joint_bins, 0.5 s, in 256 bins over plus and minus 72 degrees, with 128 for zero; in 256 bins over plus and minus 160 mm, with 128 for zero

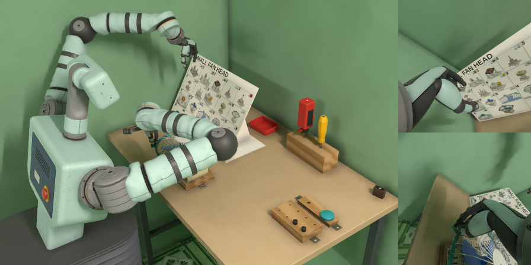R joints 112 42 -72 130 85 -75 83, 379 84 130, 7 8 -99, 50 86 10, 1, tips 13 33 104, 20 44 104, 1 49 105. L joints 159 60 -130 83 -95 79 -140, 627 220 312, 0 0 -100, -94 -34 0, 28, tips 13 -11 104, 12 -68 105, 5 -37 62. Torso joints 130. Base. Camera -167 -1153 1006, 43 73 -54, 84 -54 -5

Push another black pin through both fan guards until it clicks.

127 128 128 128 127 128 128 0 129 130 127 128 128 128 129 130 129 128 128 128 128 128 128 128 90 128 128 128 128 128 128 128 128 128 128 128 128 128
